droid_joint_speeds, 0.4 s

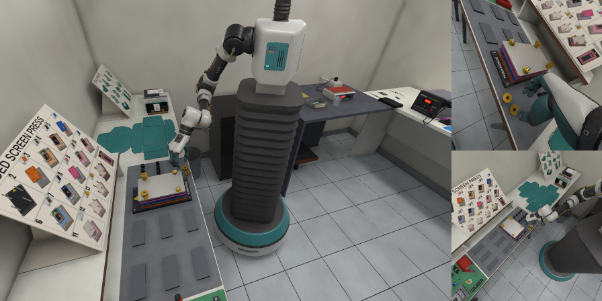R joints -29 31 118 0 -58 48, 312 -377 57, 1 0 -100, 91 -42 1, 38, tips 15 20 124, 24 73 125, 6 73 125, -10 40 65, -22 39 59. Torso joints 445. Base. Camera 1037 -66 702, -79 -11 -60, -16 99 3

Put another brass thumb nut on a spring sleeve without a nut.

[-0.01, -0.16, -0.04, -0.14, 0.02, 0.01, 0.60, 0.000, 0.000, 0.000, 0.000, 0.000, 0.000, 0.000, 0.000, 0.000, 0.000, 0.000, 0.000, 0.000, 0.000, 0.000, 0.000, 0.000, 0.000, 0.000]
